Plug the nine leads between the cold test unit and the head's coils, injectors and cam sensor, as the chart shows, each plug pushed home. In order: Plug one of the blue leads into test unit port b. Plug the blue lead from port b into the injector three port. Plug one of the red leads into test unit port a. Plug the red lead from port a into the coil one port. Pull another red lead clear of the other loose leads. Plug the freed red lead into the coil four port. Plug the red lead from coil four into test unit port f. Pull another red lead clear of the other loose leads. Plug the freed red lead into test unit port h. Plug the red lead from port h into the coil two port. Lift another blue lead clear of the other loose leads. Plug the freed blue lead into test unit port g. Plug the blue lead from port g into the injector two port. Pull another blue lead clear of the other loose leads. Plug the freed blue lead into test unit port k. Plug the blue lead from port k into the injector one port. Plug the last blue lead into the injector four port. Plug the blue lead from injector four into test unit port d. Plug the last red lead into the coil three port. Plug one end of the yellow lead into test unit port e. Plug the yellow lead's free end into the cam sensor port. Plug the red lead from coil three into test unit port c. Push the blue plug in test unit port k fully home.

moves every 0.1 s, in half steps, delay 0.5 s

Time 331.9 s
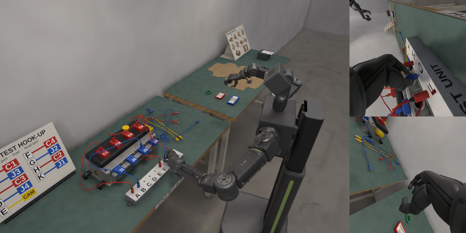C536 R596729658477595522404475507014t514521591i514558591m505536562r492534555l482533550e699714637 L487771517430558542451505413001t511470604i513450606m506462553r491464547l482465543e554724429

L500514496501500498500
L498512496
L498510496
L495512497
L497512498
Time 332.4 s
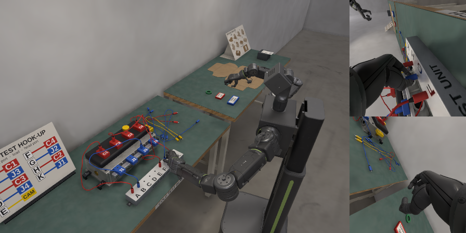C536 R596729658477595522404474507014t514521591i514558591m505536562r492534555l482533550e699714637 L487771517430558543451506413001t510470604i513450606m506462553r491464547l482465543e554725429

hold
L498512499
hold
Lt512472486
hold
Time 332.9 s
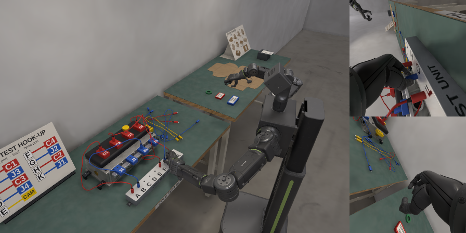C536 R596729658477595522404474507014t514521591i514558591m505536562r492534555l482533550e699714637 L487772517430557543451506413001t511470604i513450606m506462553r491464547l482465543e555726429

hold
L498512499
hold
L497514501
hold
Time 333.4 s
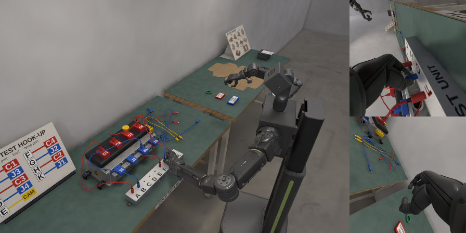C536 R596729658477595522404474507014t514521591i514558591m505536562r492534555l482533550e699714637 L487772517430557543451506413001t511470604i513450606m506462553r491464547l482465543e555726429

L499514502
hold
L500514500t513472486
L501514498
hold
L499514497
hold
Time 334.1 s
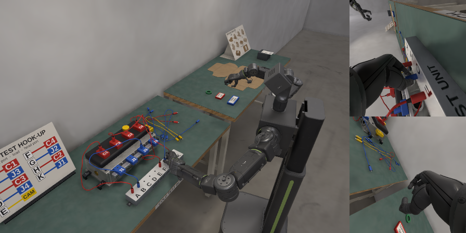C536 R596729658477595522404474507014t514521591i514558591m505536562r492534555l482533550e699714637 L487772517430557543451506413001t511470604i513450606m506462553r491464547l482465543e554726429

L497514498
hold
L498514499t514471485i507529485
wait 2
L498510499t508485494i503516494
L498506499t499500500i500501500
L497502498500500500500t500501500i500499500
L497498498t500501500i500499500
L498494496t500502500i500499500
L503492495t500503500i500499499
L516480489t500508500i499493498m500502503r500501503l500500502
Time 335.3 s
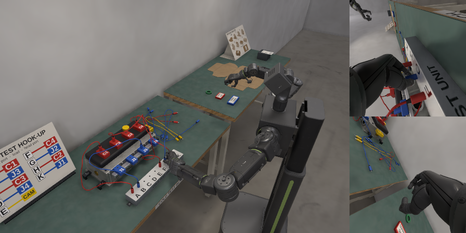C536 R596729658477595522404474507014t514521591i514558591m505536562r492534555l482533550e699714637 L487773517430557543451506413002t512470604i513449606m506462553r491464547l482465543e555726429

L528468482t501507500i500493498m500501503l500501503
L538458477i500495499m500501506r500501506l500502505
L543450477502498497500i500499500m500500505r500501503
L545444488503492483500i500502501m499500505l500500503
L546440502505486470500m499500504r500500502l501500501
